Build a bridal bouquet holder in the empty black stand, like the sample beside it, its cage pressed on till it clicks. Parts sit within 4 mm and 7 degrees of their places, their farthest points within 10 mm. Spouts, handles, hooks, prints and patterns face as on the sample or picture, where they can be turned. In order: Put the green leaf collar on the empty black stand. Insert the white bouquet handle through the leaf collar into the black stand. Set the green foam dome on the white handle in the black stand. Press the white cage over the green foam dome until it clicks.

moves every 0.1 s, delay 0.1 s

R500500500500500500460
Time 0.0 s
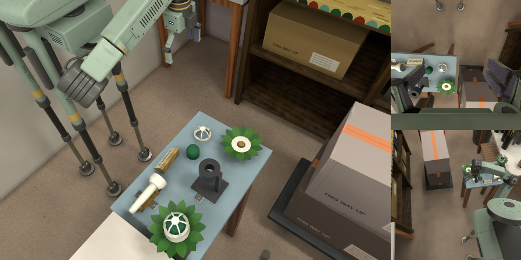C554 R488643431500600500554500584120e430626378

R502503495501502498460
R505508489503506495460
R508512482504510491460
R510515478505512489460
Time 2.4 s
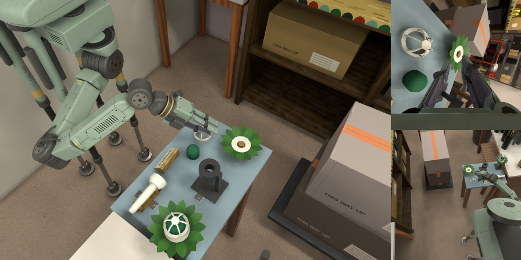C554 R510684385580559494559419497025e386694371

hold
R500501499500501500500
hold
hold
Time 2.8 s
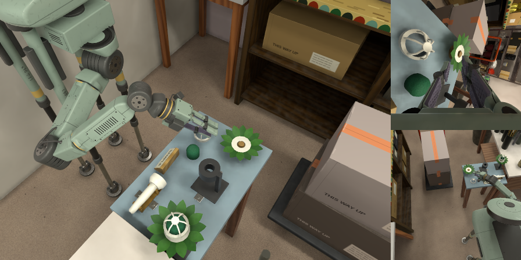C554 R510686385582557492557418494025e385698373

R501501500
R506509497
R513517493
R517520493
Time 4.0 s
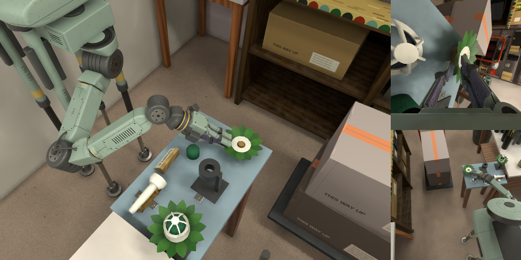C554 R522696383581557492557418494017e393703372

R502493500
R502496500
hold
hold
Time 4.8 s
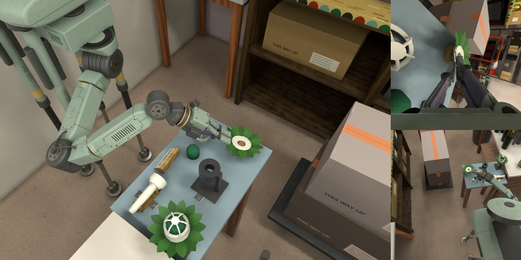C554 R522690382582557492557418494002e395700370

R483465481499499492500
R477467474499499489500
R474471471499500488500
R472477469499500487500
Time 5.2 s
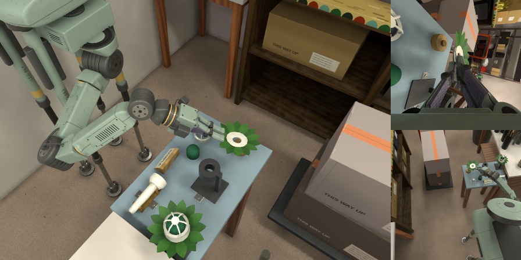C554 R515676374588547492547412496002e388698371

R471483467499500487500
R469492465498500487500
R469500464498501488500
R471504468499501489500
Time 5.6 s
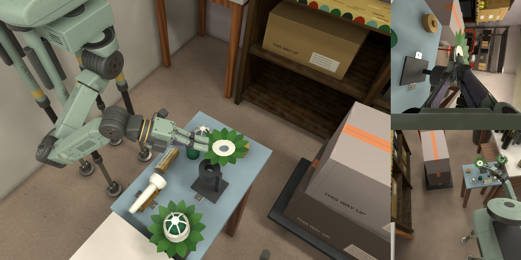C554 R502670359595529491529404498002e378709380

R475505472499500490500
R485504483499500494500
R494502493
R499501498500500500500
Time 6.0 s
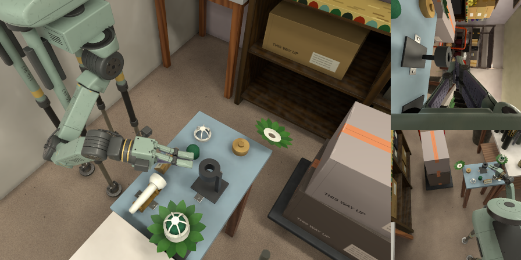C554 R493672349598517491517402499000e376721389

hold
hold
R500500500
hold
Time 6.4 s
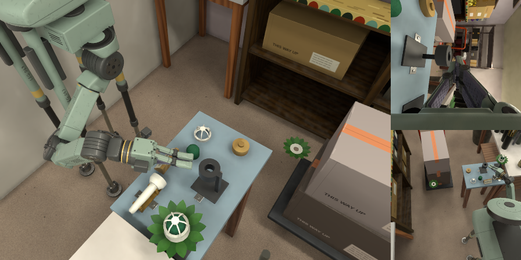C554 R493672349598518491518402499000e376722389

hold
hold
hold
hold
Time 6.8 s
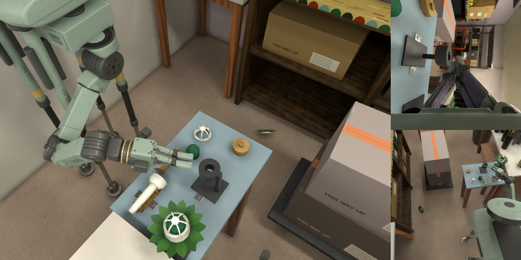C554 R493672349598518491518402499000e375721389

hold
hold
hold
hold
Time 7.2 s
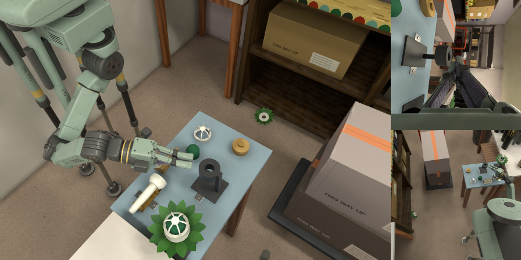C554 R493672349598518491518402499000e375721389

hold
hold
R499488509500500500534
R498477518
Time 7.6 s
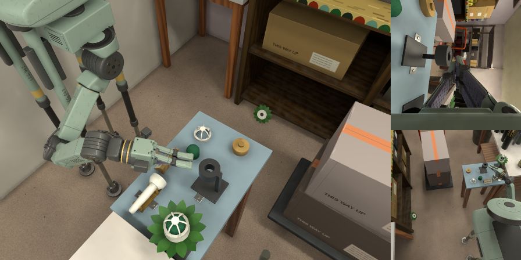C554 R493672349598518491518402498000e376721389

R497471523
R497472522
R499482514
hold
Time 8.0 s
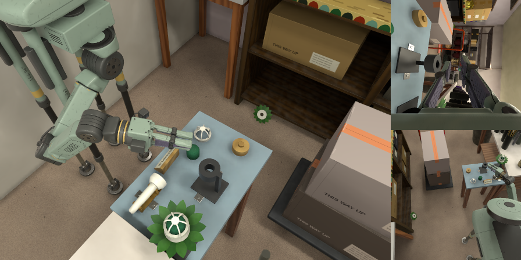C554 R492660358598518491518402499025e373715386

hold
R500500500
hold
B500502501
B501506503
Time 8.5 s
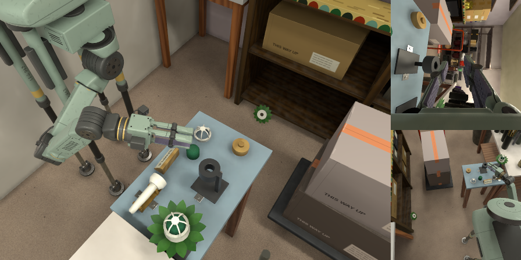C554 R492659359598518491518402499034e373713385

B502510506
B503514509
B503518511
B504522513
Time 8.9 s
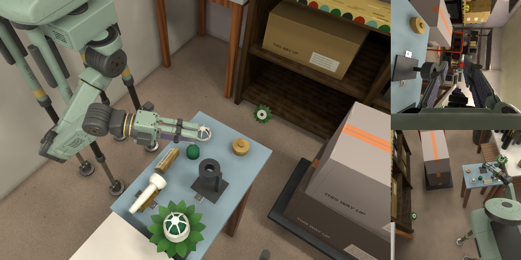C554 R497659363598518493518402499034e377714388

B504525515
B505529518
B505533520
B506535520
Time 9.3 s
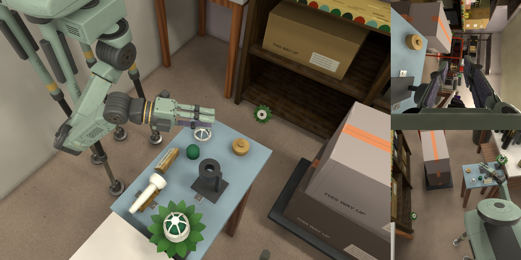C554 R509659377598518497518402500034e389714397

B506537522
B506539524
B506541525
B507543526
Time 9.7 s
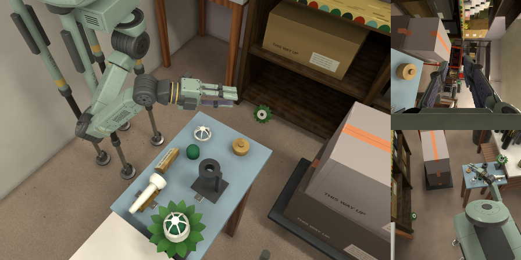C554 R526659399598518503518402501034e404714410

B507544527
B507545527
B507546527
B507545527
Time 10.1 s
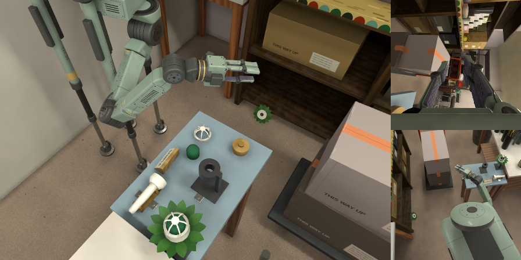C554 R545659426598518511518402502034e423714428

B507545527
B507544526
B507542525
B507540525
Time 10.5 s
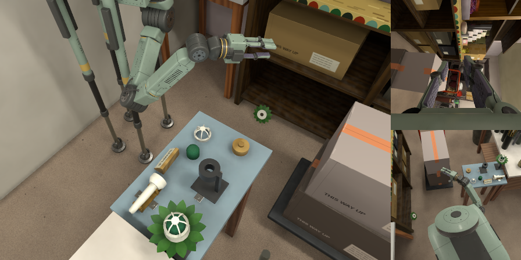C554 R562659456597518519517402504034e440713448

B506539524
B506538523
B505534520
B505531519
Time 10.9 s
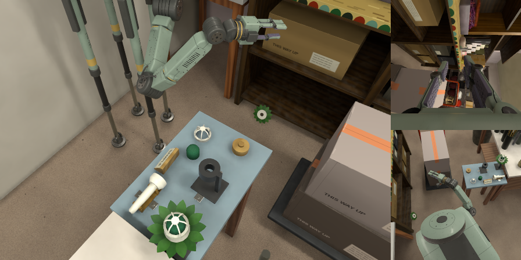C554 R574659483595518526517402505034e453714466

B505528517
B504525515
B504521513
B503517511
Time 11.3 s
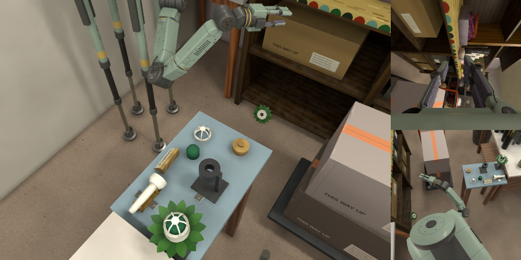C554 R582659502594518531517402506034e462713480

B502513508
B502510505
B501505503
hold
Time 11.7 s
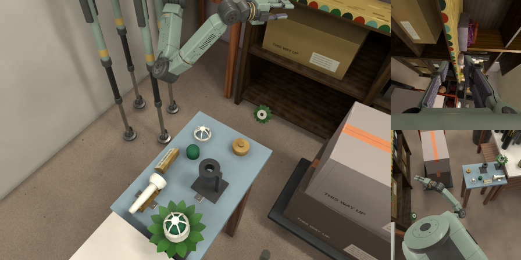C554 R586659513593518533517402506034e467714487

hold
hold
hold
hold
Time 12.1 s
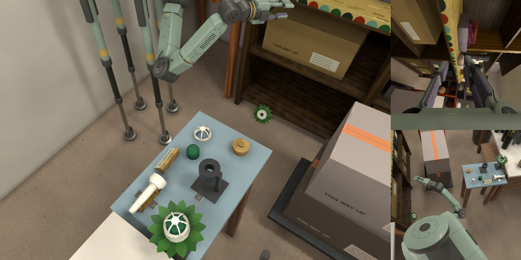C554 R586659513593518533517402506034e467714487

R500502500
R500505500e500505500
R500509500e500509499
R500513500e500513499
R500516500e500516500
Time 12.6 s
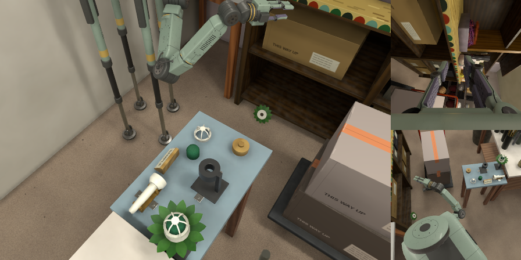C554 R586662513593518533517402506034e467716487

R500520500e500520501
R500524500e500523502
R500525500e499524502
R500523500e499523501
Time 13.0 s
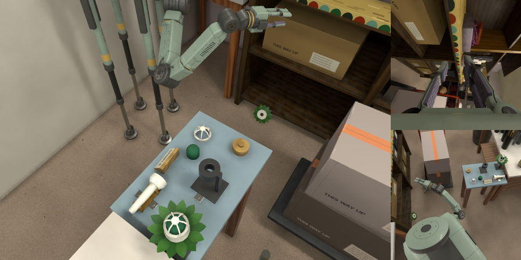C554 R586670513593518533517402506034e467724488

R500521500e500521500
R500520500e500520499
R500521500e500521500
R500520499e500520500
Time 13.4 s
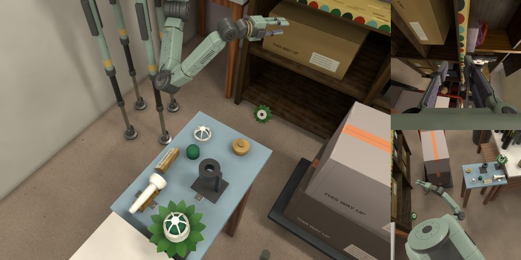C554 R586680513593518533516402506034e466734488

R500519500e500519499
R500522500e500522500
R500522500e500522500
R500521500e500521500
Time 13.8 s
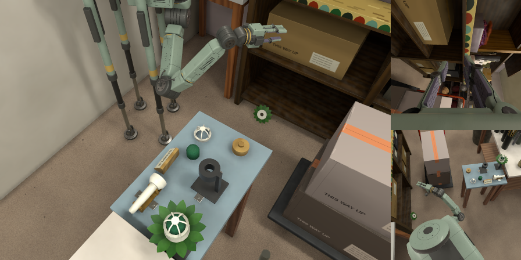C554 R586689513593518533517402506034e466743488

R500520500e500520500
R500521500e500520500
R500521500e500521500
R500520500e500520499
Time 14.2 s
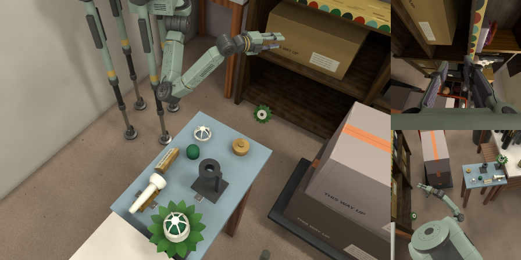C554 R586698513593518533517402506034e466752488

R500521500e500521500
R500521500e500521500
R500519500e500520500
R500519500e500519499
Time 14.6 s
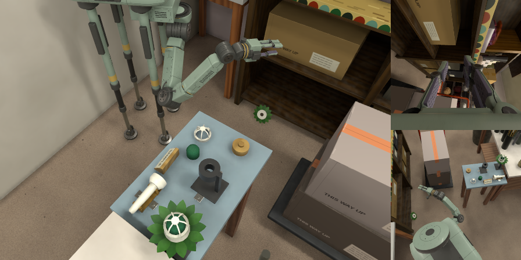C554 R586707513593518533517402506034e466761488

R500520500e500520500
R500520500e500520500
R500521500e500520500
R500521500e500521500
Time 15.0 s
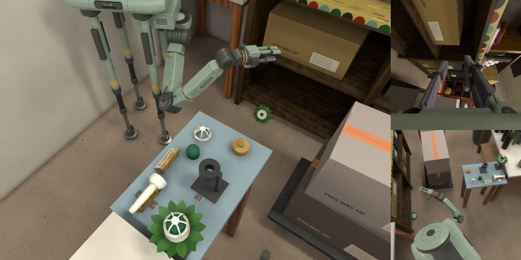C554 R586715513593518533517402506034e466769488

R500520500e500520500
R500519500e500520500
R500521500e500520500
R500521500e500521500
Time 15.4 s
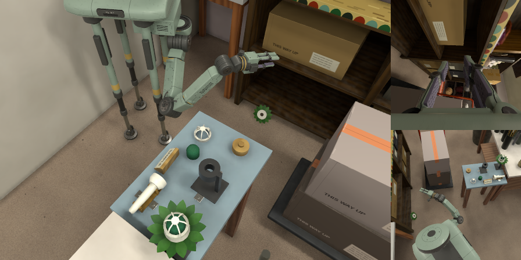C554 R586724513593518533517402506034e466778488

R500521500e500521500
R500519500e500520499
R500520500e500520499
R500519500e501519499
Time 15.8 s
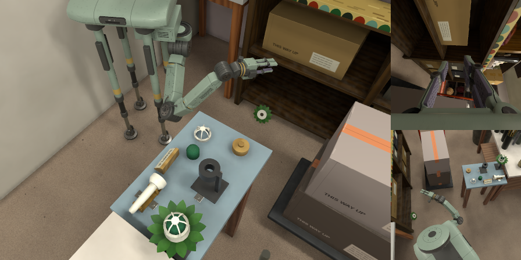C554 R586733513593518533517402506034e466787488

R500516500e501516498
R500512500e501512498
R500508500e501508499
R500504500
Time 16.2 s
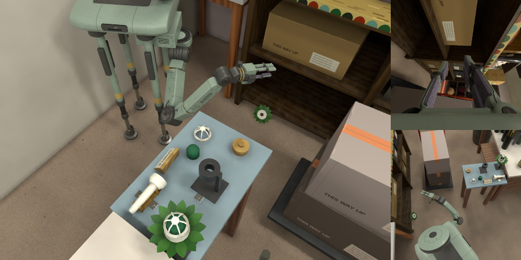C554 R586740513593518533517402506034e467794487

hold
hold
hold
R501517504497499504500
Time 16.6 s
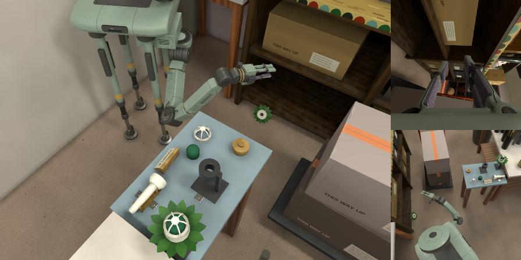C554 R586741513593518533517402506034e467795487

R502534508494497508500
R502545510492496511500
R502551511491495513500
R502554512490495514500
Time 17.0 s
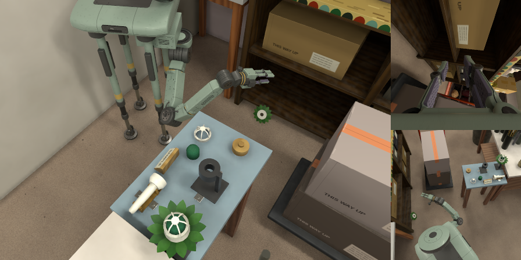C554 R587755517588532535528405516034e466796488

R503554512490495514500
R502553512490495514500
R502554512490495514500
R502554511491495514500
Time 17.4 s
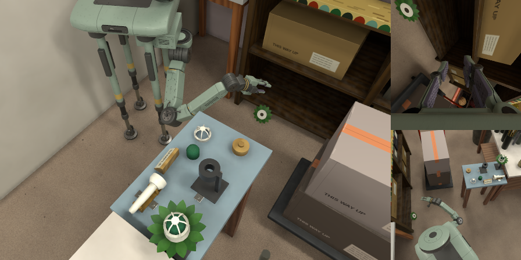C554 R588778522577553535544416532034e466796488

R502554511490495514500
R502552511490495513500
R502553512490495514500
R502553512490496514500
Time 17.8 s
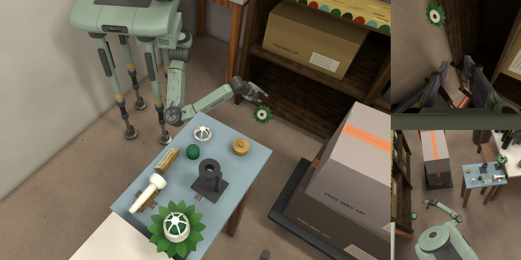C554 R589802527562572531555431547034e470794487

R502552511490496513500
R502554512491495514500e525498498
R502554512490495514500e529500500
R502553511490495513500e531498501
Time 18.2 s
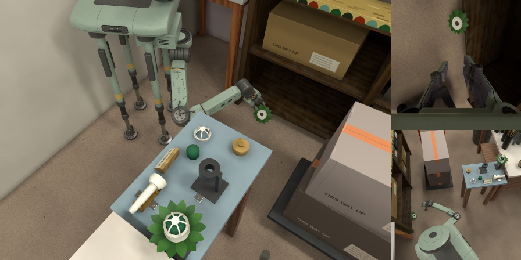C554 R590824532544586524564451560034e479792485

R502553511490495513500e533499503
R503552512490495514500e537501506
R504552515490495514500e542502510
R507550517490495514500e547502514
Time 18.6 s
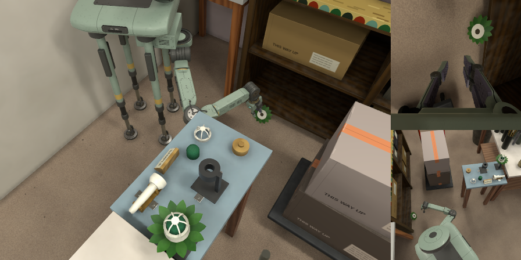C554 R591847537525596513566474570034e493793487

R510548520490495514500e552504520
R515544525490495514500e558504527
R518539527490495513500e558504534
R520535529490495512500
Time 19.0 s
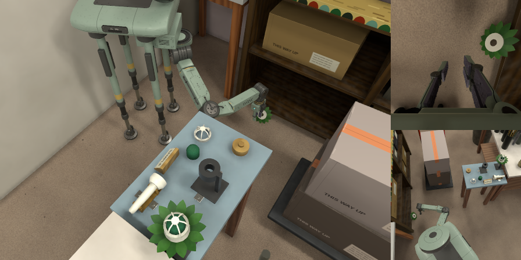C554 R596867546504600499563498577034e515794496

R518528526492496510500
R512516516495498505500
R506507507498499502500
hold
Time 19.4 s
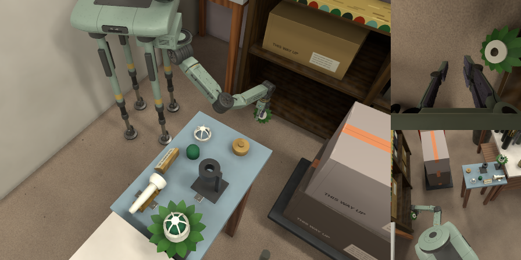C554 R602877555491599488559514580034e534795511

hold
hold
R508502512
R516504525
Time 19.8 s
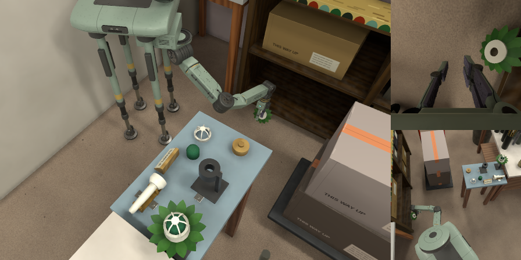C554 R602877555492599489559514580034e535795512

R521506535
R523506538
R525505539500499499500
R525505538e522501541
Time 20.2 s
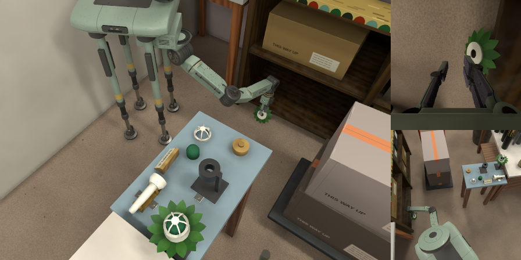C554 R611880570491599489559514580034e544795524

R524504535
R522504532
R514502520
R506500508
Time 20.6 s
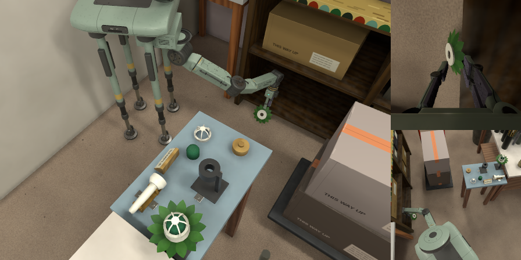C554 R621881585491599489558514580034e553794543

hold
R501500500
hold
hold
R499505500
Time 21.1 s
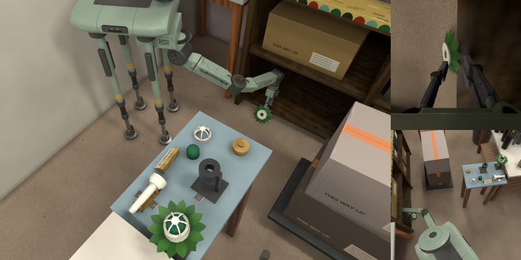C554 R622881586492599489558514580034e554794545

R498510499
R498512499
R499510499
R499507499
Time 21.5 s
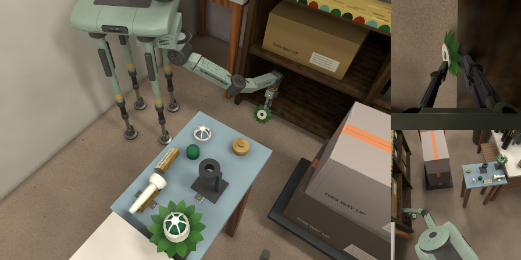C554 R621885585492599489558514580034e554795546

hold
R499500497
R497498496500499500497
R495496494
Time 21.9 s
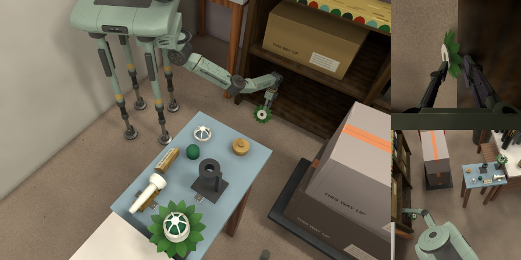C554 R621886585492599489558514580034e553796546

R494494492500500500494
R493494490
R493495490500500501495
R492496489
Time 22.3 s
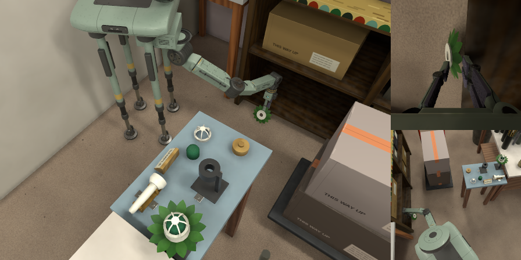C554 R618884581493599489558514581027e552796540

R492498488500500500495
R491500489
R491501489500500500496
R492502489
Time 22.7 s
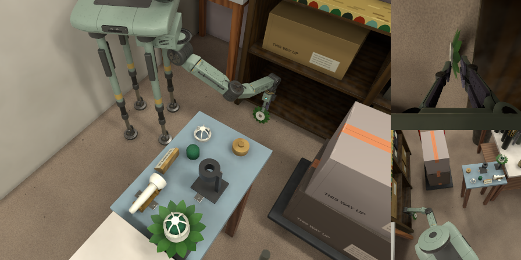C554 R615883577493599489557514581019e549796534

R493503489
R494503492e493505493
R496502494
R498501498
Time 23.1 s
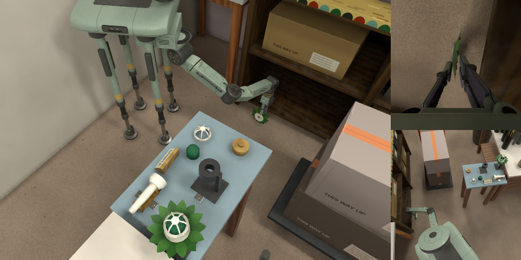C554 R612884572493599489558514581016e546797529

hold
hold
R498501500
R496502501500500500484
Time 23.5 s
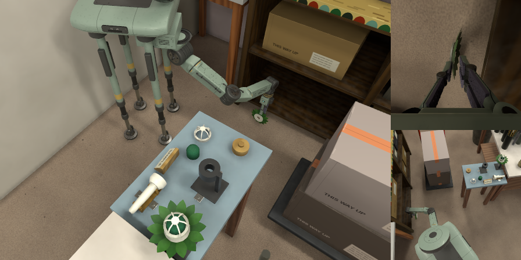C554 R611885572492599489557514581016e545797529

hold
hold
hold
hold
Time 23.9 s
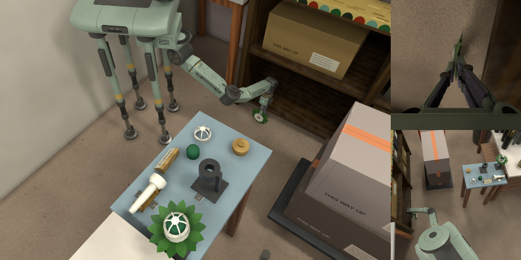C554 R610885572492599489557514581003e545798528

hold
hold
hold
R494491493
